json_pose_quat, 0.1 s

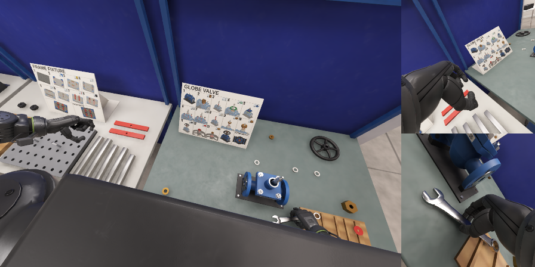R 224 -402 17, 6 -8 -100, 95 32 3, 13, tips 13 25 104, 20 50 105, 5 50 105, -8 36 47, -18 35 43. L 300 481 320, 0 -40 -92, -93 33 -14, 15, tips 14 -20 90, 14 -59 92, 6 -36 62, -8 -34 55, -18 -33 50. Base. Head 13 59. Camera 116 15 796, 50 11 -86, 22 -98 0
{"right": {"position": [0.224, -0.402, 0.017], "rotation": [0.046, 0.582, 0.811, -0.016], "gripper": 0.013, "thumb": [0.013, 0.025, 0.104], "index": [0.020, 0.050, 0.105], "middle": [0.005, 0.050, 0.105], "ring": [-0.008, 0.036, 0.047], "little": [-0.018, 0.035, 0.043]}, "left": {"position": [0.300, 0.481, 0.320], "rotation": [0.114, 0.556, -0.806, 0.167], "gripper": 0.015, "thumb": [0.014, -0.020, 0.090], "index": [0.014, -0.059, 0.092], "middle": [0.006, -0.036, 0.062], "ring": [-0.008, -0.034, 0.055], "little": [-0.018, -0.033, 0.050]}, "base": [0.000, 0.000, 0.000], "head": [0.218, 1.032]}

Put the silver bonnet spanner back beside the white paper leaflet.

{"right": {"position": [0.224, -0.401, 0.030], "rotation": [0.046, 0.586, 0.809, -0.016], "gripper": 0.001, "thumb": [0.014, 0.040, 0.099], "index": [0.019, 0.043, 0.102], "middle": [0.005, 0.044, 0.102], "ring": [-0.008, 0.035, 0.048]}, "left": {"thumb": [0.014, -0.019, 0.091], "middle": [0.006, -0.037, 0.062], "little": [-0.018, -0.033, 0.049]}}
